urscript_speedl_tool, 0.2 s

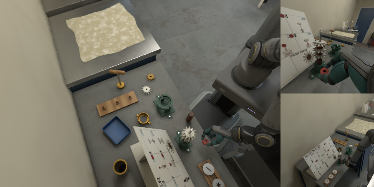R 244 788 178, -50 79 -36, -58 0 82, 9, tips 13 24 104, 13 55 105, 6 37 56. Camera 888, -5 88 47, 100 5 0

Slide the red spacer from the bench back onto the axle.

speedl(in_tool([0.200, 0.047, -0.192, 0.01, -0.01, -0.06]), a=5)
rq_move(255)
set_thumb([0.000, 0.000, 0.000])
set_index([0.000, 0.000, 0.000])
set_middle([0.000, 0.000, -0.007])
